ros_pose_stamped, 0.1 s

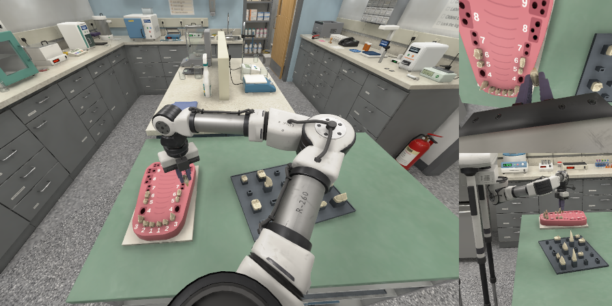R 648 123 148, -1 -1 -100, 42 -91 1, 15. Base. Head -3 42. Camera 254 -5 609, 74 -5 -67, -6 -100 0
pose: {position: {x: 0.6484, y: 0.1233, z: 0.1479}, orientation: {x: 0.976, y: 0.217, z: -0.006, w: 0.004}}
gripper: {position: 0.0148}
base: {forward: 0.0000, left: 0.0000, turn_left: 0.000}
head: {pan: -0.061, tilt: 0.733}

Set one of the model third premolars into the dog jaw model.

pose: {position: {x: 0.6624, y: 0.1890, z: 0.1469}, orientation: {x: 0.994, y: 0.109, z: -0.002, w: 0.003}}
gripper: {position: 0.0000}
head: {pan: -0.060, tilt: 0.733}
